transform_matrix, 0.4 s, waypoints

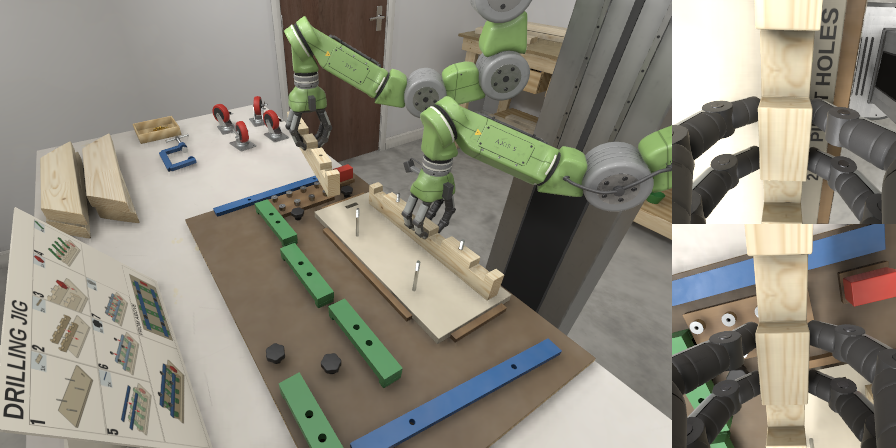R 404 -451 1033, 1 0 -100, -98 22 -1, 23, tips 18 -20 145, 18 19 146, -18 19 146, -18 -20 146. L 299 -89 937, 1 0 -100, -100 0 -1, 24, tips 18 20 145, 18 -20 145, -18 -20 145, -18 20 145. Base. Camera 828 400 1481, -40 -68 -61, -86 52 -1
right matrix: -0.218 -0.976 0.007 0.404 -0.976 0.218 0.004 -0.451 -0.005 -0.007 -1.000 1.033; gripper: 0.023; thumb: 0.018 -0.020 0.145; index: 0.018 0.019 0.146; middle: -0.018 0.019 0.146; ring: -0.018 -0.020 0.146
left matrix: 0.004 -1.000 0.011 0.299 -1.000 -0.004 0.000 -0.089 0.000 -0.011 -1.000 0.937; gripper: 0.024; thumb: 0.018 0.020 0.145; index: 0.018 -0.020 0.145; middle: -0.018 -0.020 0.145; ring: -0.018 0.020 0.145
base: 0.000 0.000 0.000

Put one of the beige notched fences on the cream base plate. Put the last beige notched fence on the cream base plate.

right matrix: -0.218 -0.976 0.007 0.404 -0.976 0.218 0.003 -0.451 -0.005 -0.006 -1.000 1.034; gripper: 0.008; thumb: 0.018 0.009 0.130; index: 0.018 -0.021 0.121; middle: -0.018 -0.021 0.121; ring: -0.018 0.021 0.121
left matrix: 0.005 -1.000 0.011 0.299 -1.000 -0.005 0.000 -0.089 0.000 -0.011 -1.000 0.938; gripper: 0.033; thumb: 0.018 0.026 0.146; index: 0.018 -0.026 0.146; middle: -0.018 -0.026 0.146; ring: -0.018 0.026 0.146
